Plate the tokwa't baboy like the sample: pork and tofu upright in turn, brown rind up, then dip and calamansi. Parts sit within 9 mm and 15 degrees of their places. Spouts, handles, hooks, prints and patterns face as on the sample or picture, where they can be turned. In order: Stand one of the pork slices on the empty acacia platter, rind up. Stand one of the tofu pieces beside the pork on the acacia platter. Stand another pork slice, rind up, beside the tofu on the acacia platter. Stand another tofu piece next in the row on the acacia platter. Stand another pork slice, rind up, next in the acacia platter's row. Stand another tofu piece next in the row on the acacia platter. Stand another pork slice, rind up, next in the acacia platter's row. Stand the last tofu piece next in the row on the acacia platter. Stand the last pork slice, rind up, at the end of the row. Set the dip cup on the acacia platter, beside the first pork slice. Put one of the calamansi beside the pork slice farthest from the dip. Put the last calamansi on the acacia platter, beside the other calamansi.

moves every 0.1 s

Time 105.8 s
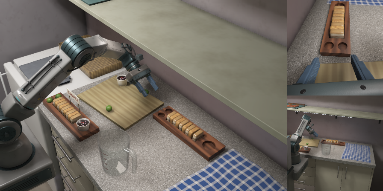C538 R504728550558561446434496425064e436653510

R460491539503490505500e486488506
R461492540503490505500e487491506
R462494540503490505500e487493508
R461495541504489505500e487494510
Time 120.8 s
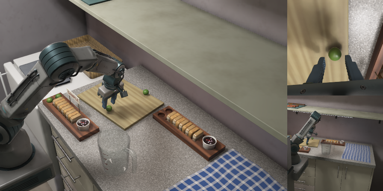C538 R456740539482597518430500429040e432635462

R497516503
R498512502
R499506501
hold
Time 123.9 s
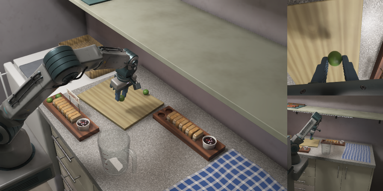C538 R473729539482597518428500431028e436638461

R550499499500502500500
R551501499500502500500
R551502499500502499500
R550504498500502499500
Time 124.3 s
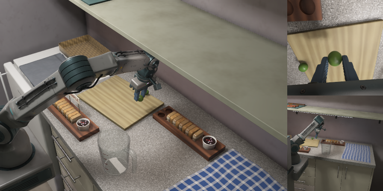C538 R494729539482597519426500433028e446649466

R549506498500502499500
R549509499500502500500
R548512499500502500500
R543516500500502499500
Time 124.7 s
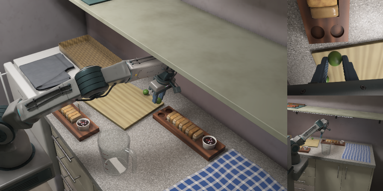C538 R515733538482596519424499435028e455664475

R535518499500502499500
R522516500
R511513500
R504507500
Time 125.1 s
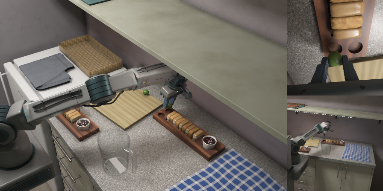C538 R525740538483597520423499436028e459677482

R501502499500501499500
hold
hold
R499503500
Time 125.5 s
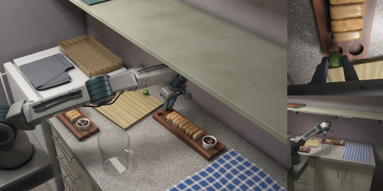C538 R525740538484597520422500437028e459676482

R499507499
R499508498
R500507499
R500506501
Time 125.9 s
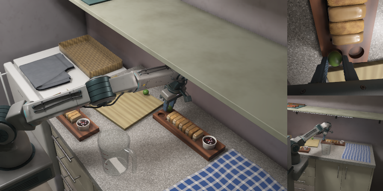C538 R525743537484597520422500437028e459677481

R500505501
R500503500
hold
hold
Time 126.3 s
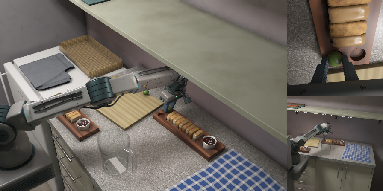C538 R525744537484597520422500437028e459677481

hold
R499500500500500500511
hold
hold
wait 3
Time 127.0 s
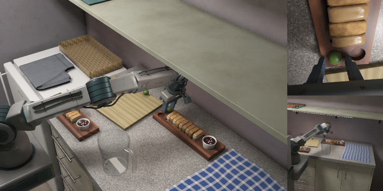C538 R525744537484597520422500437039e459677480

R501495499
R501488499
R499476501500499500500
R495469506
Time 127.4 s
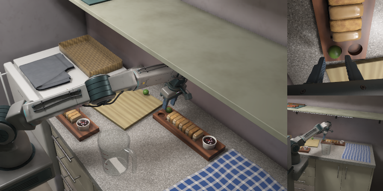C538 R525738538484597520423500436039e458676481

R486468518500498500500
R477474530500497501500e492485508
R471482537500497500500e493485508
R469489540500497500500e491485511
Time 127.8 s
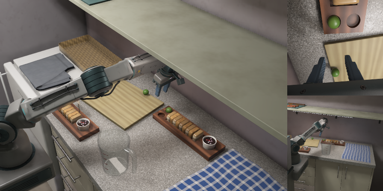C538 R515728550483597519425500434039e455669484

R468496541500497500500
R468502540500497500500
R472510535500497500500
R477514528501497500500
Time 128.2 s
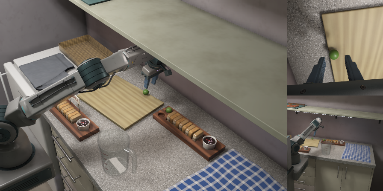C538 R502730565482597518428500430039e452665491

R485515518
R492512510500498501500
hold
R500502501
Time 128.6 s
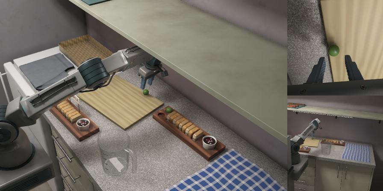C538 R499734569481597518430499429039e452666493

hold
hold
R500507501
R499513503
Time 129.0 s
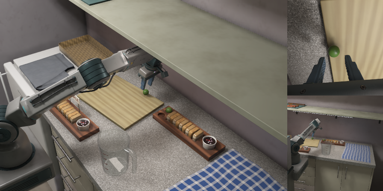C538 R499736569481597518430500429039e452667493

R499519504
R498520504
R498517503
R498512503
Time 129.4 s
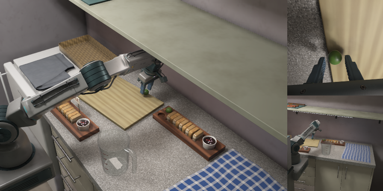C538 R499743571481597518430499429039e453670494

R498506502
hold
hold
hold
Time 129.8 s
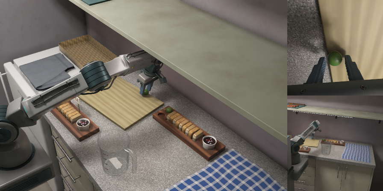C538 R498744571481597518430500429039e453670494

R500500500500500500497
R500500500500500500496
hold
R500500500500500500497
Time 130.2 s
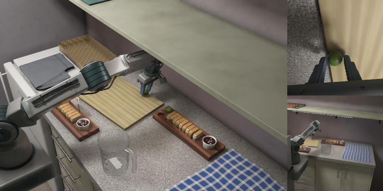C538 R498744571481597518430500429032e453670494

hold
R500499500500500500497
hold
R500500500500500500497
hold
